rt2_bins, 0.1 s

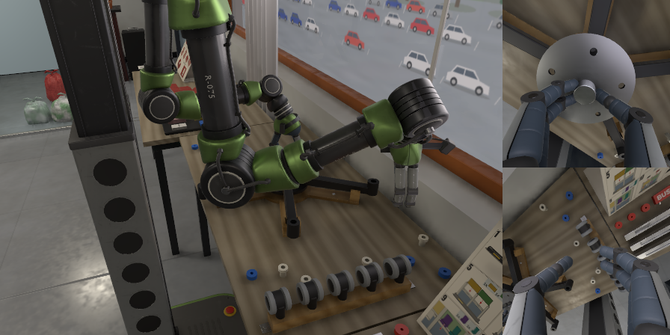R 450 -299 292, 11 0 -99, -50 -87 -6, 40, tips 0 -29 145, 12 28 147, -12 28 146. L 402 197 138, -1 2 -100, 66 -75 -2, 21, tips 0 19 144, 12 -19 146, -12 -18 146. Base. Camera -43 -823 740, 26 82 -50, 95 -32 -3

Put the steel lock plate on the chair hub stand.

0 128 128 128 128 128 128 175 128 128 128 128 128 128 128 128 128 128 128 127 128 128 128 242 128 128 128 128 128 128 128 128 128 128 128 128
